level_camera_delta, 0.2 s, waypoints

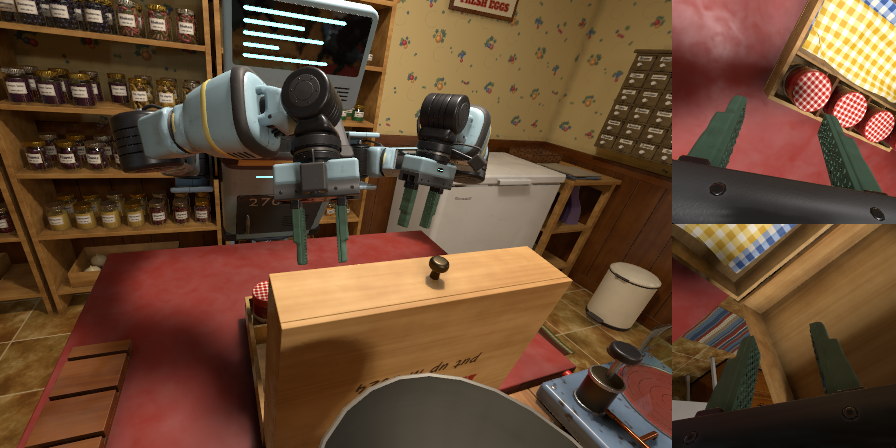R 7 230 363, 16 84 -52, 98 -20 -4, 42. L 187 266 573, -11 96 -25, -80 -24 -55, 60. Base. Camera 468, 5 45 89, 99 -11 0

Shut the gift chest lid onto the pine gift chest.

R515482492482494502500 L507491530494514497500 B500500500
